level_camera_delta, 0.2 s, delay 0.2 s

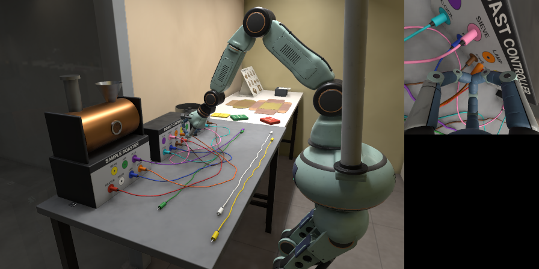R -84 439 1221, -54 79 30, 8 -31 95, 1, tips 0 -8 133, 7 4 130, -6 7 134. Base. Camera 534, 0 34 94, 100 1 0

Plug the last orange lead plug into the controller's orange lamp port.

R485498504500513500499t500506496i497499498m507493494 B500500500
